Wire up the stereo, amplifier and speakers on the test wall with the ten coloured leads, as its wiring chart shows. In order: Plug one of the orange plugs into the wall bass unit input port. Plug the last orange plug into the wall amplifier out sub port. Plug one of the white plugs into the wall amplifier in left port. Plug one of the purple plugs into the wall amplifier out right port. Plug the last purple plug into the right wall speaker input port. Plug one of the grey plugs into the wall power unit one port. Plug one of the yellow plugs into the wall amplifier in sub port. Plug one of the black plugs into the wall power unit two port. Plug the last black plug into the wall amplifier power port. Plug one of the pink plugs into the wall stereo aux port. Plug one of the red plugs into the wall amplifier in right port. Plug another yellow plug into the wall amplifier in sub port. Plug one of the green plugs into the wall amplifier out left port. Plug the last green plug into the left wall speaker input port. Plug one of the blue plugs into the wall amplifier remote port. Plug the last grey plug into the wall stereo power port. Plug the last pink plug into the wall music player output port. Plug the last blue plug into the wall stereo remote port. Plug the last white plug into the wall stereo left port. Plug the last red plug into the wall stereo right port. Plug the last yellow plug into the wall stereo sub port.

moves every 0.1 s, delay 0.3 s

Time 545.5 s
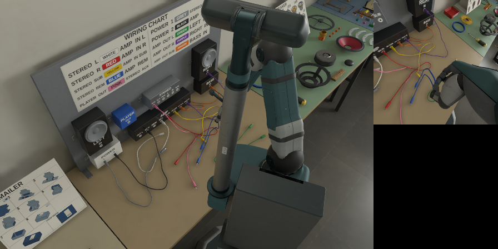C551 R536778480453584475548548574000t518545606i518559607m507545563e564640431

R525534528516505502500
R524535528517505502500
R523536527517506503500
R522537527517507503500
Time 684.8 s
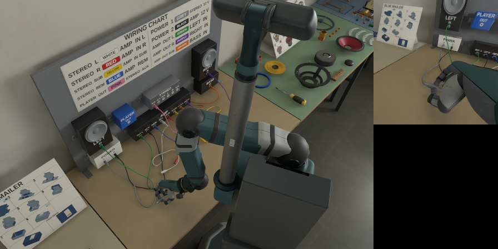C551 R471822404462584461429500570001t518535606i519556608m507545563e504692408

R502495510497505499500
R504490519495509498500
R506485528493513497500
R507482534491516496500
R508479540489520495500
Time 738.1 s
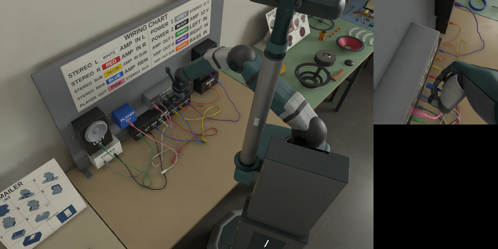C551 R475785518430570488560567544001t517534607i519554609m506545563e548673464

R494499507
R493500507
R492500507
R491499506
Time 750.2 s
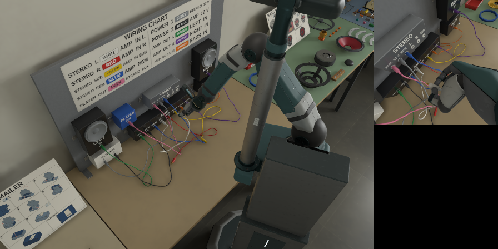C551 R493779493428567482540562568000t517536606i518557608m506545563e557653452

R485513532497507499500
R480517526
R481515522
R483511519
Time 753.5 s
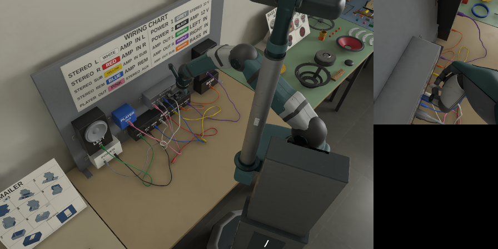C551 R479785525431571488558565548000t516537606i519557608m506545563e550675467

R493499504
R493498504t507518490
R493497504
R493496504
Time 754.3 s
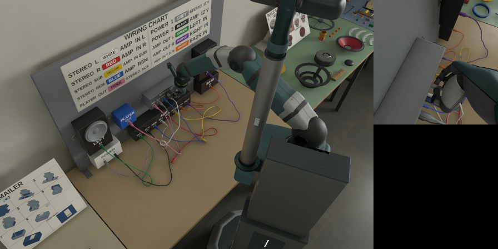C551 R477785527431571488559566548000t513538605i519558608m506545563e549677468

R498497501t507515492i504482486
R501497499t507513493i503483487
R503498496t506512494i503484489
R506498494t505511494i503485489
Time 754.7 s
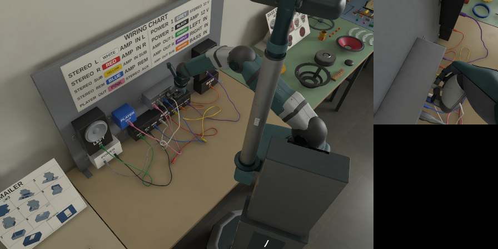C551 R477785527431571488559565548000t513538605i519558608m506545563e549677468

R507498493t504511495i503486490
R507498493t502511494
R506499494
R505499496t499511494i503487491
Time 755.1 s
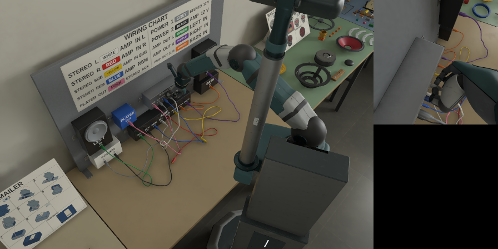C551 R478785526430571488558566548000t517537606i519557608m506545563e550675467

hold
R504499497t498510494
hold
hold
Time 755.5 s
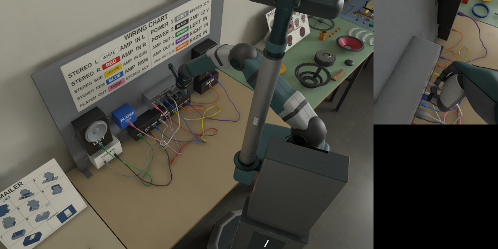C551 R478785525430571488558565548000t519537607i518557608m506545563e550674467

R507499494500498499500
R510500492501496499500
R511500492501495499500
R508498495501496499500
R503501499t499508496i502489493
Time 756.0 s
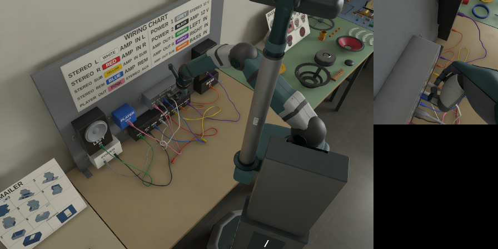C551 R479785524431571486558565550000t519537607i518557608m506545563e550673467

R499501502500499500500t499505498i502492495
R498500503t499504498i501494496
R498500502
R498500503
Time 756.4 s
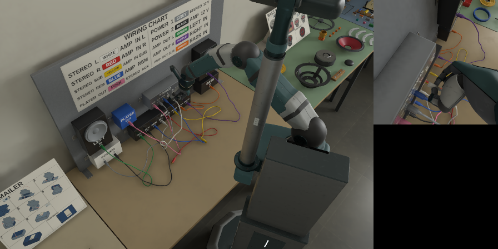C551 R482785522433572484556564553000t517536607i518557608m506545563e551671466

R497500503
hold
hold
hold
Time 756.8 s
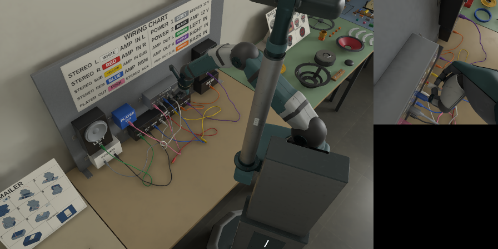C551 R481785523433572484556564553000t517536607i518557608m506545563e551672467

hold
R503499498
R505499495
R505499495
R505500495
R504500496
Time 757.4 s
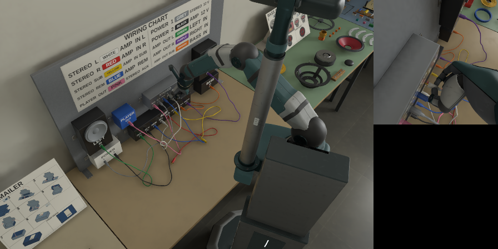C551 R481785523433572484556564553000t517536607i518557608m506545563e551672467

R503500497
hold
hold
hold
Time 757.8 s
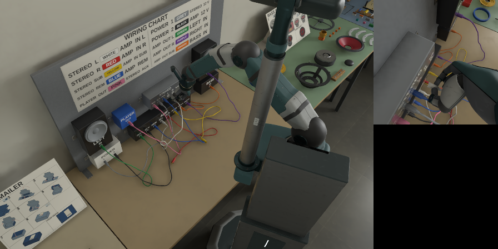C551 R483785521433572484556564553000t517536607i518557608m506545563e552670466

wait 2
R500501500499504501500
R499503500498507501500
R498504500498507501500
R497503501498507501500
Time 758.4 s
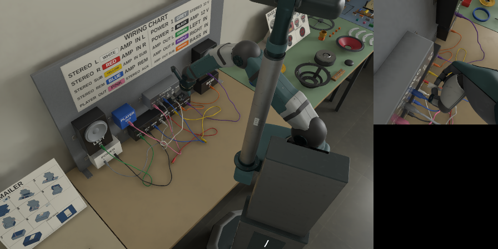C551 R483785521433572484556564553000t517536607i518557608m506545563e552670466

R495501504
R494500506
R495500506
R497499504
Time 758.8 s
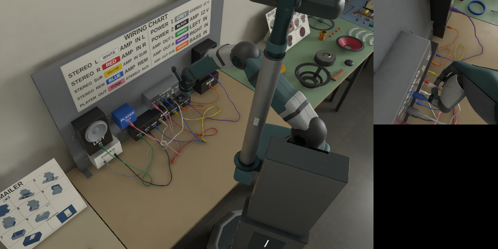C551 R482786521430571489560566545000t517536607i518557608m506545563e551671466

R498499504
R498498504
hold
Rt501506497i502493495
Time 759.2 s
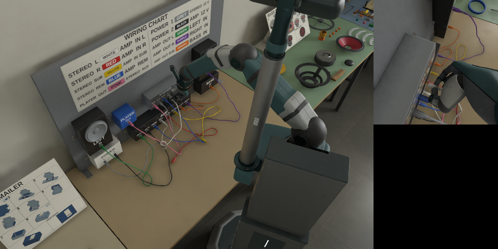C551 R480786523430571489560566545000t517536607i518557608m506545563e550674467

Rt502507497i502492495
Rt502509496i502491494
Rt502510496i502490494
Rt502514493i502487491
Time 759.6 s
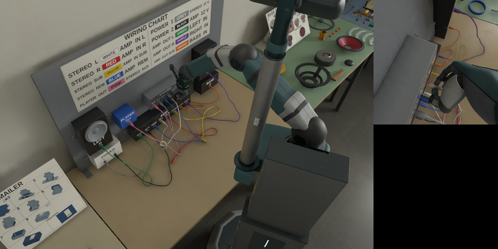C551 R480786524430571489560566545000t516536606i519557608m506545563e550674467

Rt503520488i503481486m500500501
R499497501
R497497502t504518490i502482488m500500499
R496497504t504513493i503486491
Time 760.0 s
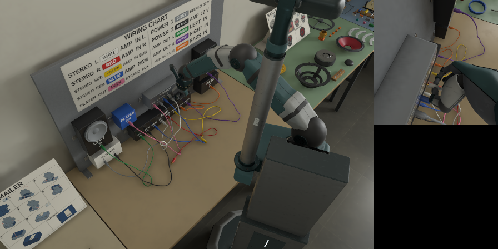C551 R480786524430571489560566545000t516536606i521557608m506545563e550674467

R496498506i503485490
R496498506t505515491i504483488
R495499506501500501500t505517490i504482487
R494500506t506519488i505480485m500500501
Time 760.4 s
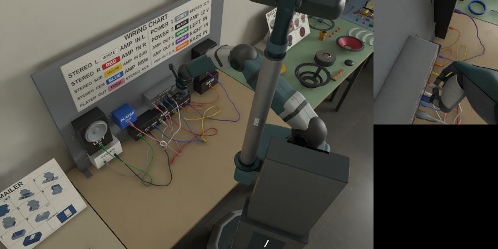C551 R479785525430571489560566544000t514537606i518557608m506545562e550675467

R493499505
R493499505
R495498504
hold
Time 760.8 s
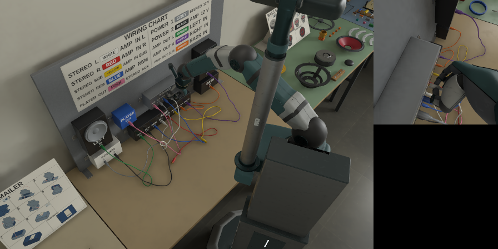C551 R478785526430571490560566545000t514537606i518557608m506545562e549676468

hold
R496499505
hold
hold
